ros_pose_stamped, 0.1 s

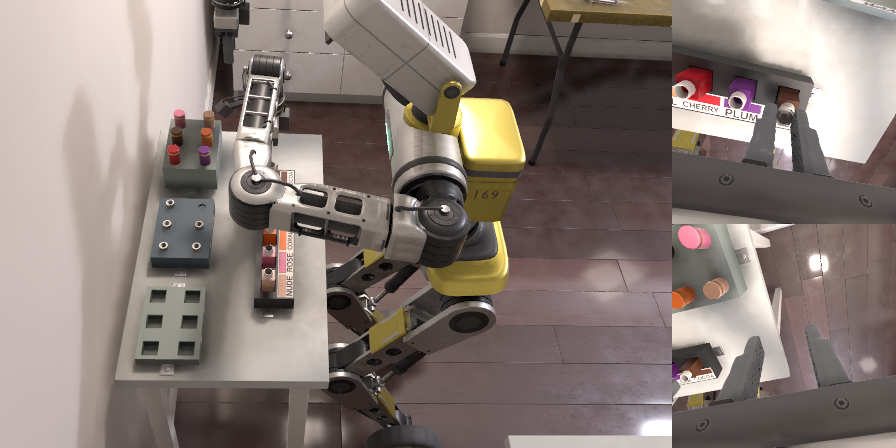R 424 -343 205, 0 0 -100, 0 -100 0, 40. L 336 -116 119, 0 0 -100, 1 -100 0, 15. Base. Camera 301 938 1153, -8 -64 -76, -100 3 8
right_pose: {position: {x: 0.4235, y: -0.3426, z: 0.2048}, orientation: {x: 1.000, y: 0.000, z: 0.000, w: 0.000}}
right_gripper: {position: 0.0403}
left_pose: {position: {x: 0.3356, y: -0.1163, z: 0.1194}, orientation: {x: -1.000, y: -0.003, z: -0.001, w: 0.002}}
left_gripper: {position: 0.0150}
base: {forward: 0.0000, left: 0.0000, turn_left: 0.000}

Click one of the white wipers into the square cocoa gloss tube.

right_pose: {position: {x: 0.4236, y: -0.3425, z: 0.2047}, orientation: {x: 1.000, y: 0.000, z: 0.000, w: 0.001}}
left_pose: {position: {x: 0.3253, y: -0.1223, z: 0.1133}, orientation: {x: -1.000, y: -0.003, z: 0.000, w: 0.001}}
left_gripper: {position: 0.0000}
